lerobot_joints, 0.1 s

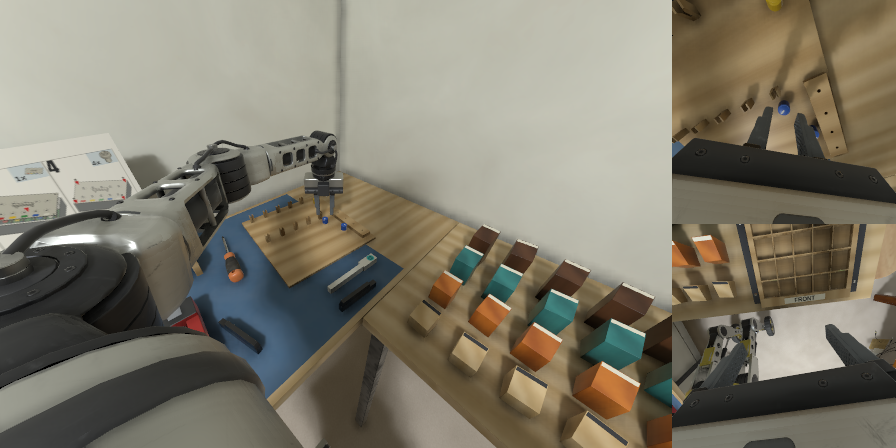R joints 34 101 -12 119 -71 105 -153, 292 -407 247, 0 0 -100, 0 -100 0, 110. L joints 79 50 -81 49 -96 86 39, 540 466 56, 0 0 -100, 65 -76 0, 32. Torso joints 387. Base. Head 40 37. Camera 106 56 454, 61 51 -61, 64 -77 0
{"right_j1.pos": 33.8, "right_j2.pos": 101.1, "right_j3.pos": -11.9, "right_j4.pos": 118.6, "right_j5.pos": -70.7, "right_j6.pos": 104.7, "right_j7.pos": -153.2, "right_grip.pos": 100, "left_j1.pos": 79.4, "left_j2.pos": 50.1, "left_j3.pos": -81.0, "left_j4.pos": 48.9, "left_j5.pos": -95.8, "left_j6.pos": 86.2, "left_j7.pos": 39.0, "left_grip.pos": 29, "t1.pos": 387.4, "forward.pos": 0.0, "left.pos": 0.0, "turn_left.pos": 0.0, "pan.pos": 40.1, "tilt.pos": 37.2}

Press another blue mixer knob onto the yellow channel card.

{"right_j1.pos": 33.8, "right_j2.pos": 101.1, "right_j3.pos": -11.9, "right_j4.pos": 118.7, "right_j5.pos": -70.7, "right_j6.pos": 104.7, "right_j7.pos": -153.2, "right_grip.pos": 100, "left_j1.pos": 79.3, "left_j2.pos": 50.5, "left_j3.pos": -81.0, "left_j4.pos": 49.6, "left_j5.pos": -95.8, "left_j6.pos": 86.2, "left_j7.pos": 39.2, "left_grip.pos": 29, "t1.pos": 387.4, "forward.pos": -0.2, "left.pos": 0.0, "turn_left.pos": 0.0, "pan.pos": 40.0, "tilt.pos": 37.2}
